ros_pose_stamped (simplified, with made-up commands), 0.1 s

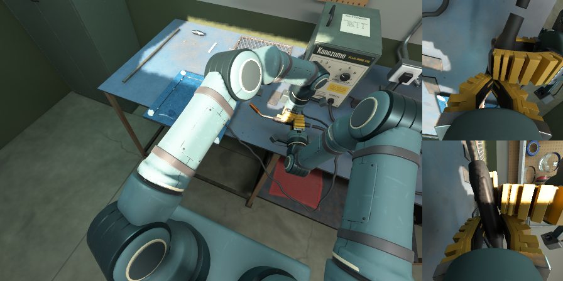R 661 -80 961, 98 19 -2, -1 12 99, 27. L 659 -34 982, 0 10 -99, -100 -8 -1, 0. Camera 75 29 1569, 50 23 -83, 41 -91 0
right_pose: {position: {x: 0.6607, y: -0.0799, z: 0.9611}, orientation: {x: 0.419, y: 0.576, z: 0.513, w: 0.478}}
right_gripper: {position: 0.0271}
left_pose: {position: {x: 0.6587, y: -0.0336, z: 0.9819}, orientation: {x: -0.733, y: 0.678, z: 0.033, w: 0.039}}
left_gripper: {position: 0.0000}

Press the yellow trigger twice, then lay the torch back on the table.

right_pose: {position: {x: 0.6609, y: -0.0788, z: 0.9682}, orientation: {x: 0.421, y: 0.568, z: 0.523, w: 0.475}}
right_gripper: {position: 0.0165}
left_pose: {position: {x: 0.6576, y: -0.0331, z: 0.9769}, orientation: {x: -0.733, y: 0.678, z: 0.035, w: 0.040}}
